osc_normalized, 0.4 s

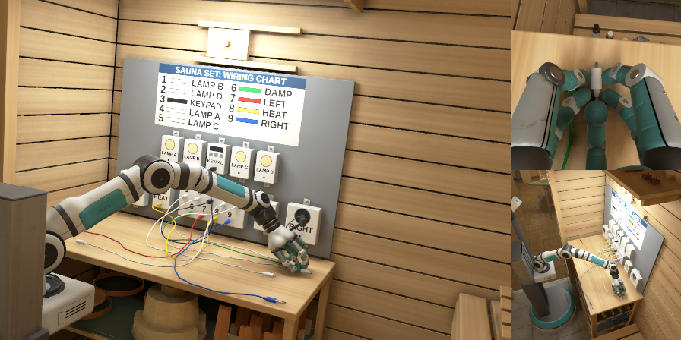R 683 -519 21, 8 -66 -74, -65 53 -55, 25, tips 0 -24 147, 24 -8 147, 10 13 147, 13 -17 93, -14 -4 147. Base. Camera -892 -927 609, 92 35 -17, 37 -92 11

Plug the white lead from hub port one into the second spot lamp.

[0.002, 0.000, -0.002, 0.000, 0.000, 0.000, 0.77, 0.000, 0.000, 0.000, 0.000, 0.000, 0.000, -0.040, -0.055, -0.016, 0.000, 0.000, 0.000, 0.115, 0.003, -0.030, 0.000, 0.000, 0.000]
